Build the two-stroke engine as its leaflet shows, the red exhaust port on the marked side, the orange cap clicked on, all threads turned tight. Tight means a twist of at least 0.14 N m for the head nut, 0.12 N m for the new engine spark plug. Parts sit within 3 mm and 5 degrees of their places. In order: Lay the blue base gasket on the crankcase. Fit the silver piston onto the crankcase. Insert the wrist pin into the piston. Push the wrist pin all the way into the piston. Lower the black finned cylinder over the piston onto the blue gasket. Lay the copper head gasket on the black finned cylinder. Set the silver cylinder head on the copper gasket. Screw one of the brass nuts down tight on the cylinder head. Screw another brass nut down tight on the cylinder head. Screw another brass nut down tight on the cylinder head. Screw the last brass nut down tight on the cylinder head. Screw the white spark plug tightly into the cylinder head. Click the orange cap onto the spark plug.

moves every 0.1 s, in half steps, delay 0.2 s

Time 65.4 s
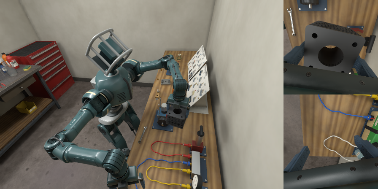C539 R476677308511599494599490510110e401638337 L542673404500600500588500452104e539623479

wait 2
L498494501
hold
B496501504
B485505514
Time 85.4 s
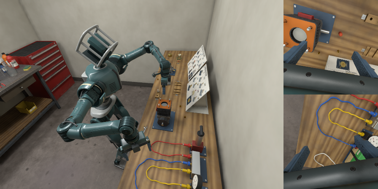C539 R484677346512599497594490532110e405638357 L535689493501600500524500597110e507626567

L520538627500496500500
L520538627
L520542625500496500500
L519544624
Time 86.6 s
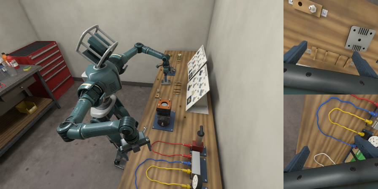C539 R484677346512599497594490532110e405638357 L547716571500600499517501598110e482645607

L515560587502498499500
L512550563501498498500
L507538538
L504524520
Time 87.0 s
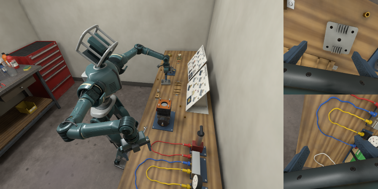C539 R484677346512599497594490532110e405637357 L551729594500600499516501599110e482648608

L502510508
hold
hold
hold
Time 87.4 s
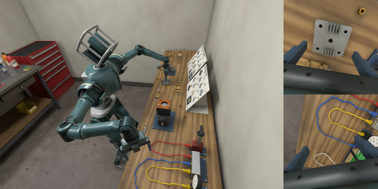C539 R484677346512599497594490532110e405637357 L552735600500600500515500599110e483650607

L498510499500498500500
L495520497501496502500
L493536498
L496548499
L498550501
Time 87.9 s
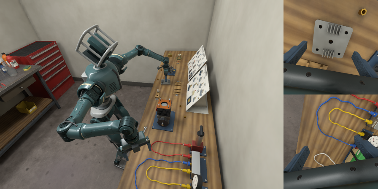C539 R484677346512599497594490532110e405637357 L551737599500600500514500599110e483650606

L500546500502500499500
L500532500
L500518500
L500508500
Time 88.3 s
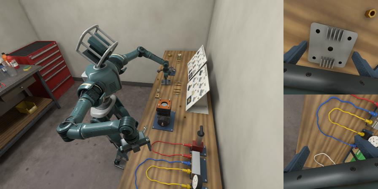C539 R484677346512599497594490532110e405637357 L550748599499600501513499599110e486654604

hold
hold
L500500500500500500460
L500500500500500500460
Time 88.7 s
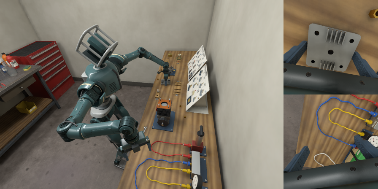C539 R484677346512599497594490532110e405637357 L550750599500600501513499599110e487655603

L500500500500500500460
L500500500500500500490
L500500500500500500490
L500500500500500500490
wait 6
L500494500
L499484498
L499464490
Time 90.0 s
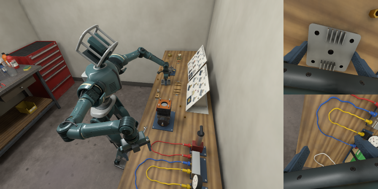C539 R484677346512599497594490532110e405637357 L550750599500600501513499599104e487655603

L498446478
L495426456
L493414431498502501500
L490414409
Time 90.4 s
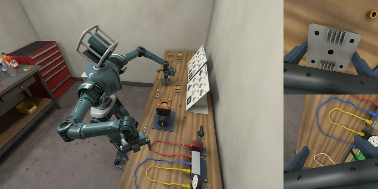C539 R484677346512599497594490532110e405637357 L550744597500600501513499599104e485652605

L487420398500504500500
L489424389
L487428385498504501500
L486432379e537474469
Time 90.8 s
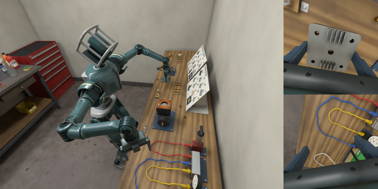C539 R484677346512599497594490532110e405637357 L548724576500600501515499599104e483647606

L486438379501504502500e543470461
L486440379e548468451
L485442377498504501500e548468444
L485446377498504501500e549472438
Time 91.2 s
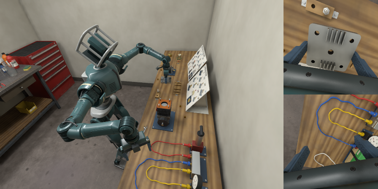C539 R484677346512599497594490532110e405637357 L545711554500600501517499598104e489642601

L487448375500504500500e550468427
L487452375500504500500e546464420
L486452373
L484454371498504501500
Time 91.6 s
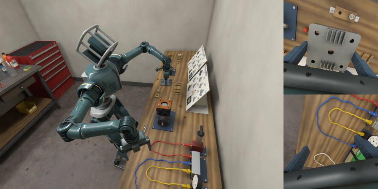C539 R484677346512599497594490532110e405637357 L542699523500600501520499598104e502634583

L484460373
L485466371499504498500e526476390
L485472371499504498500e517476387
L486480373500504500500e511490386
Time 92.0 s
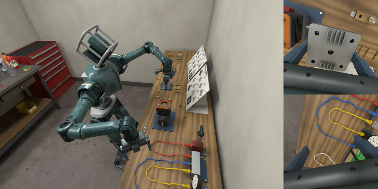C539 R484677346512599497594490532110e405637357 L539690498499600501522499597104e508630567

L488492379500504500500e505502388
L490510401e500512406
L491522426498502499500e497514432
L495522456498502499500
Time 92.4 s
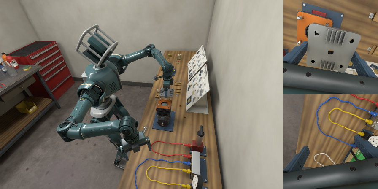C539 R484677346512599497594490532110e405637357 L536687471500600502525499597104e511627541

L498518480
hold
hold
L500498500
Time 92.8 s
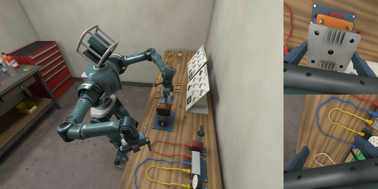C539 R484677346512599497594490532110e405637357 L534692459500600501526499597104e511631530

L500498500
hold
L495500504
L488502503
L483504505
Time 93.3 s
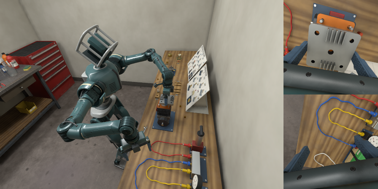C539 R484677346512599497594490532110e405637357 L534692459500600501526499596104e511631530

L479506506
L485508506
L491510505
L496512501
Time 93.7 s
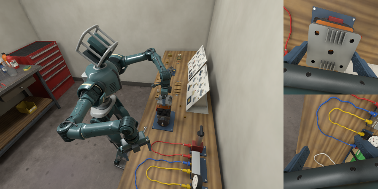C539 R484677346512599497594490532110e405637357 L530694460500600501526499596104e511631532

L500512500
L500514500
L498518501
L500520500
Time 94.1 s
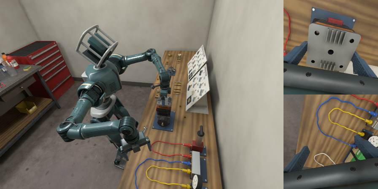C539 R484677346512599497594490532110e405637357 L530697461500600501526499596104e512632533

L500520500
L500514500
L500508500
hold
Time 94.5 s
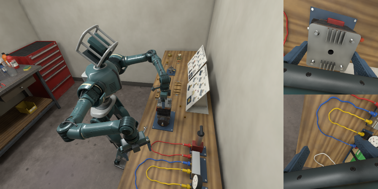C539 R484677346512599497594490532110e405637357 L530702461500600501526499596104e512635533

hold
L499500498500500500500
hold
L498502501500500500510
hold
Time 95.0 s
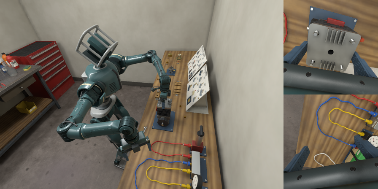C539 R484677346512599497594490532110e405637357 L530702461500600501526499596104e512635532

L500502500
hold
hold
hold
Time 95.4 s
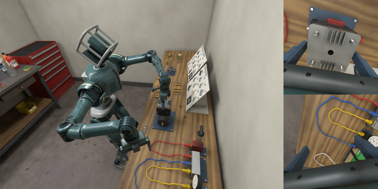C539 R484677346512599497594490532110e405637357 L530702461500600501526499596110e512635532

L500488500e498488499
L500472500e496482501
L500450500e494474502
L501440502e493470504
L500446500
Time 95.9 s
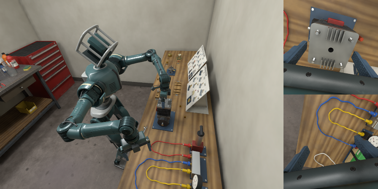C539 R484677346512599497594490532110e405638357 L530696461501600501526499596110e511632533

L500462500
L500482500
L500494500
hold
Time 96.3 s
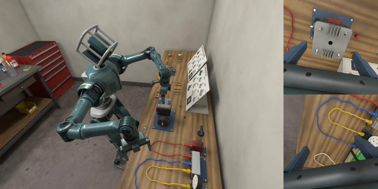C539 R484677346512599497594490532110e405637357 L530688461500600501526499597110e510628533

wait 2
B499503500
B498509500
B495515500
B493521500
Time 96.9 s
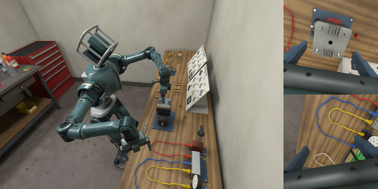C539 R484677346512599497594490532110e405637358 L530688461500600501526499596110e510628533

B492526500
B491530500
B490532500
B489534500
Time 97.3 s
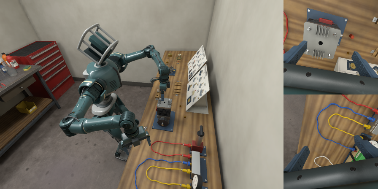C539 R484677355512599497594490532110e405637367 L529688470501600501526499596110e510628542

B489535500
B489534500
B490532500
B491529500
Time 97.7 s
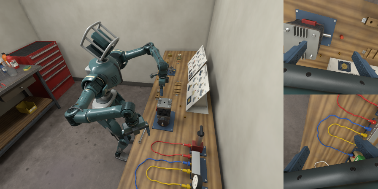C539 R484677371512599497594490532110e405637382 L529688486501600501526499596110e510628558

B492525500
B494519500
B496514500
B498508500
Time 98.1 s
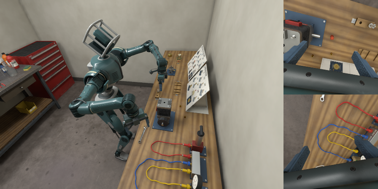C539 R484677386512599497594490532110e404637398 L529688500500600501526499597110e510628573

hold
hold
hold
hold
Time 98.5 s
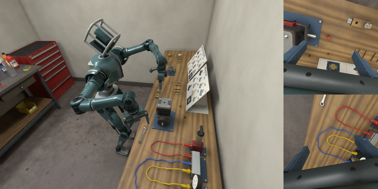C539 R484677389512599497594490532110e404637400 L529688504500600501526499597110e510628576

hold
L500504513500496500500
L500510527500492500460
L501518554500484500460
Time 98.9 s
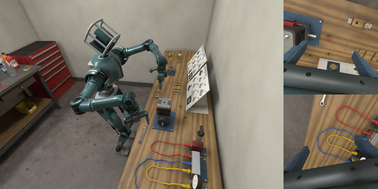C539 R484677388512599497594490532110e404637400 L529688503500600501526499597110e510628575

L501526581500476500460
L502534606500470500500e500506600
L502540620500466500500e491506613
L499542625498464501460e481510616
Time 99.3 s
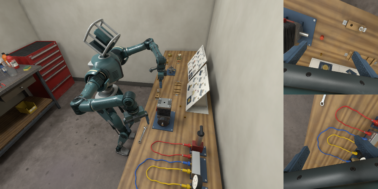C539 R484677388512599497594490532110e404637400 L529692517501600501512499599107e511629593

L499544625501462502460e475518614
L501546625501462502460e467522608
L501548627500464500460
L499546625500464500466
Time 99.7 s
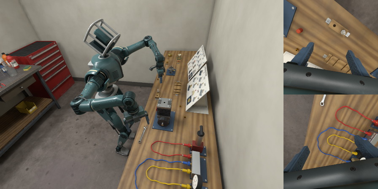C539 R484677388512599497594490532110e404637400 L529702545500600500484500599071e505632618

L499548625501464502500
L501550625501464502500
L502552620500464500500e434526575
L500554623502464499500
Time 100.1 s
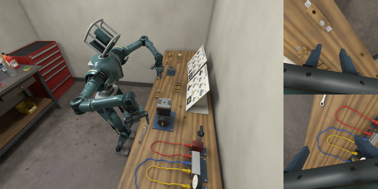C539 R484677388512599497594490532110e404637400 L529711569500600500461500592039e496638634

L502554620502464499500
L500560615500466500500
L502562606500468500500
L501560589502474499500
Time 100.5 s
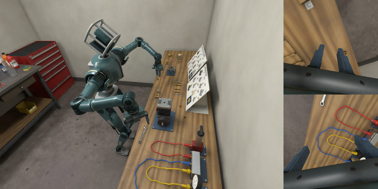C539 R484677388512599497594490532110e404638400 L529724598500600500435500576032e478647652

L501554568502482499500
L500538542500488500500
L500524521
L502510506500498500500
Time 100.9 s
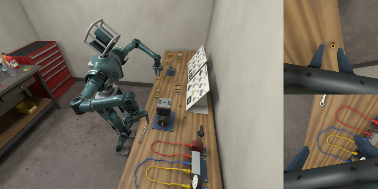C539 R484677388512599497594490532110e404638400 L529737616500600500423500564032e473650655

hold
L500500500
hold
hold
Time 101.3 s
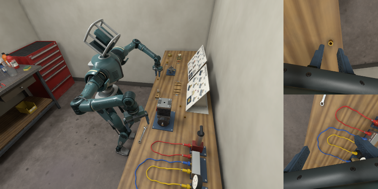C539 R484677388512599497594490532110e404638400 L529739618500600500422500562032e473650655

hold
L499510498502498499500
L499522496
L499534498
Re502500499 L500540500500498500500e514512492
L500534500e510512493
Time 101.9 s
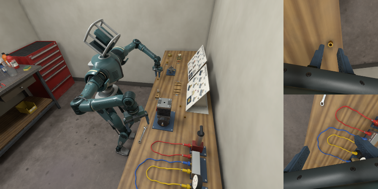C539 R484677388512599497594490532110e404638400 L529742617500600501421500562032e475651654

L500520500e505506496
hold
L500502500
hold
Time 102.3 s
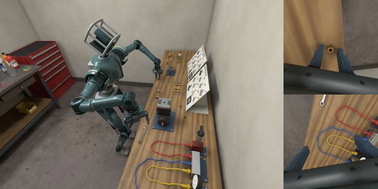C539 R484677388512599497594490532110e404638400 L529748617500600501421500561032e476653653

L502500499500500500468
hold
L500500500
hold
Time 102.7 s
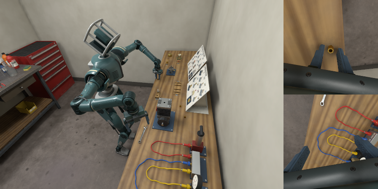C539 R484677388512599497594490532110e404638400 L529748617500600501421500561022e477653653

hold
hold
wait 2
L500494500
L499486498
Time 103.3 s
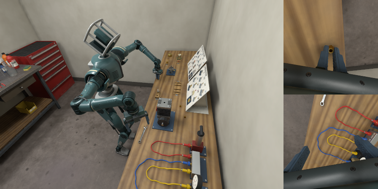C539 R484677388512599497594490532110e404638400 L529748617500600501421500561012e477653653

L499468488
L499450475500498500500
L499432452500496500500
L496422428501494502500
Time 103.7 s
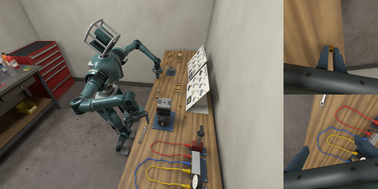C539 R484677389512599497594490532110e404638400 L529743615500600501421500561012e475652653

L496422407501494502500
L496428393500492500500
L496434385500490500500e561474453
L495438381500490500500e567468443
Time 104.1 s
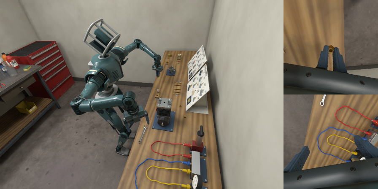C539 R484677388512599497594490532110e404638400 L528727598500600501418500557012e478649652

L494442379500490500500e568468432
L496446378498490501500
L497446376498490501500
L495450376500490500500
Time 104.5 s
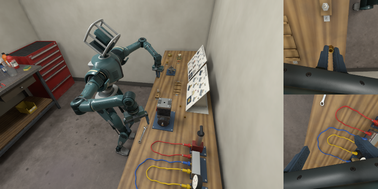C539 R484677388512599497594490532110e404638400 L527713572501600502414500550012e492643640

L495452374500490500500
L494454373498490501500e545468389
L494456373498490501500e534466388
L494458373498490499500
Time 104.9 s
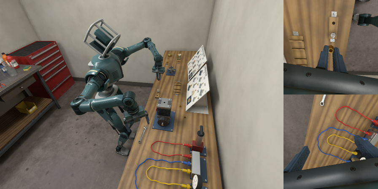C539 R484677388512599497594490532110e404638400 L526702545500600502410500544012e505638619

L496462370499490498500
L496464370499490498500
L496466370500490500500
L496470370498490501500e484490371
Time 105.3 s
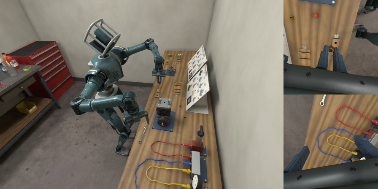C539 R484677388512599497594490532110e404638400 L525693517501600501407500536012e511632593

L494476373498492499500e472494369
L495482374499492498500e459504372
L497496395499492498500
L499506417498494499500
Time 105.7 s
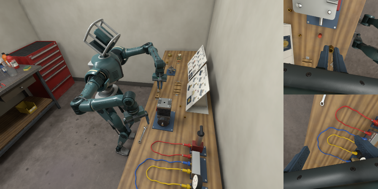C539 R484677388512599497594490532110e404638400 L524687485500600501404500528012e505631557

L501512446498496499500
L502512472499498498500
L504508491
hold
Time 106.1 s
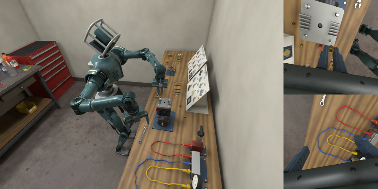C539 R484677388512599497594490532110e404638400 L523689472501600501403500525012e498635543

hold
hold
L500506500
L500512500
L501516502
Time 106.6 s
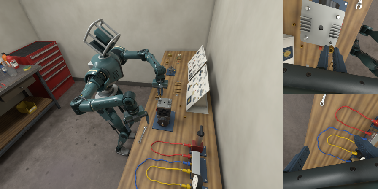C539 R484677388512599497594490532110e404638400 L523689472501600501403501525012e498635542

L501518502
L500516500
L500514500
L500512500
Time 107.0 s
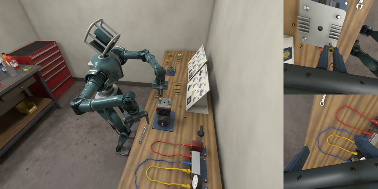C539 R484677388512599497594490532110e404638400 L523692472501600501403501525012e499637543

L500512500
L500510500
L500508500
hold
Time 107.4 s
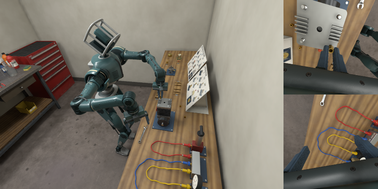C539 R484677388512599497594490532110e404638400 L523695472501600501403501525012e499638543

hold
L500504500500546500500
L501504502500592500500e502502501
L501504502502612499500
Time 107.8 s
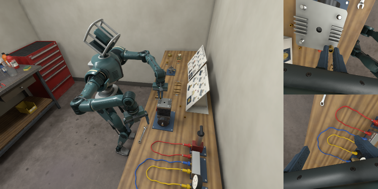C539 R484677388512599497594490532110e404638400 L523696472501600501404501529012e499639543

L501504502502614499500
L501504502502612501500e499504498
L501504502502614501500
L501504502502614499500
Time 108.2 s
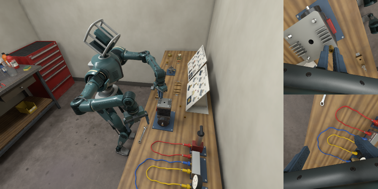C539 R484677388512599497594490532110e404638400 L523696472501600500455500589012e500640543

L501504502500612500500
L501504502502612501500e498500499
L501504502502614501500
L501502502502614499500
